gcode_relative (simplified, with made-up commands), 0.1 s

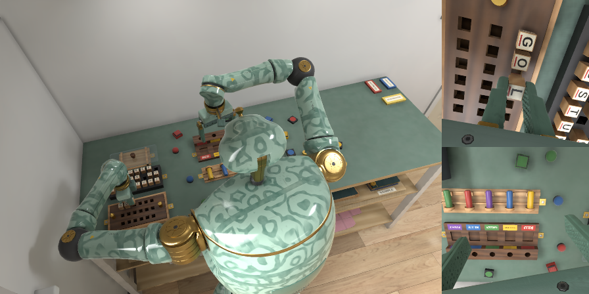R 410 -37 320, 0 0 -100, 0 100 0, 110. L 473 354 70, 0 0 -100, 97 -24 0, 18. Base. Camera -276 251 1140, 58 -25 -77, -46 -88 -6

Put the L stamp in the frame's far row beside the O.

T2 G91 G1 X0.2 Y0.1 Z-4.8 A0.0 B0.0 C0.0 S12.1
